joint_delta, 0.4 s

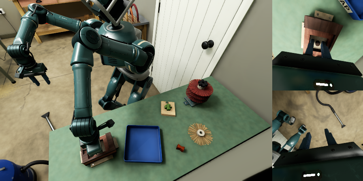R joints 124 32 -123 94 -62 77 -5, 484 -163 98, 0 0 -100, 83 -56 0, 47. L joints 128 -15 140 93 48 57 107, 483 347 38, 0 0 -100, 42 91 0, 24. Torso joints 299. Base. Camera 505 598 638, -48 -44 -75, -68 74 0

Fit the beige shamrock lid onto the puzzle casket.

R525409485582529418902513 L539495485489469547517500 B500500500
